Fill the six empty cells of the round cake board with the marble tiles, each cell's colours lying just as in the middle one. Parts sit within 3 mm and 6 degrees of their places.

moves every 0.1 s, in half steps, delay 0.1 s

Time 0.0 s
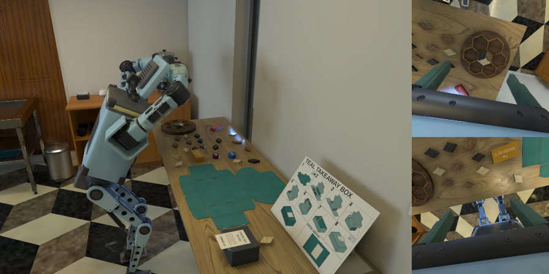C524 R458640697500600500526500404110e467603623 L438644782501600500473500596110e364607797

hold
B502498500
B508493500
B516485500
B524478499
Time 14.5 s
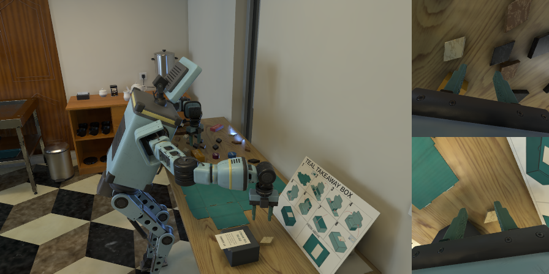C524 R559704502500600500599500484052e484652514 L485710701500600499573500568052e462666774

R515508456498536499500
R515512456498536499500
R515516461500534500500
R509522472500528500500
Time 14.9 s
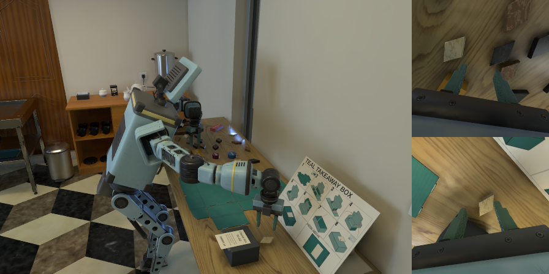C524 R563707492500600501591500458052e490651518 L485710701500600499573500568052e462665774

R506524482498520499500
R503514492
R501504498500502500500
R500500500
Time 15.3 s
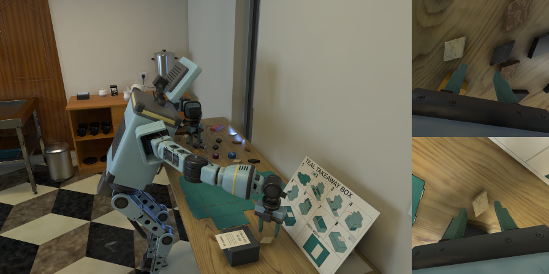C524 R563710490500600500586500450052e492652519 L485710701500600499573500568052e462665774

hold
L500500503
L501500516
L501500531500498500500
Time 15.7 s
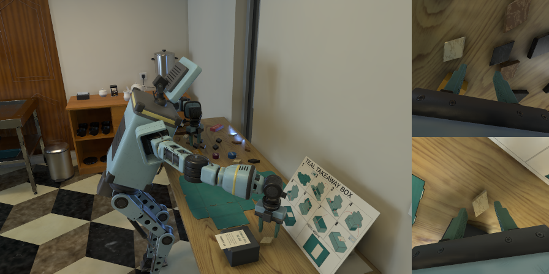C524 R563710490500600500587500450052e492652519 L485710702500600500573500568052e461665775

L501500546500494500500
L500502550500494500500
L500502540500496500500
L502500527
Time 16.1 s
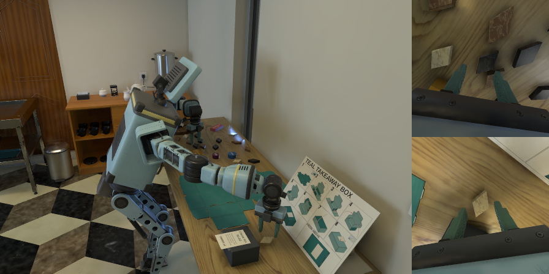C524 R563710490500600500587500450052e492652519 L485711712500600499570500571052e452665781

L502500514502498501500
hold
hold
hold
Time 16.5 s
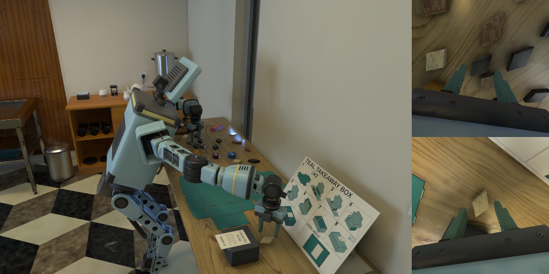C524 R563710490500600500587500450052e492652519 L485711714500600500570500572052e451665782

L500520500
L500538500
L499536502500498500500
L499524502
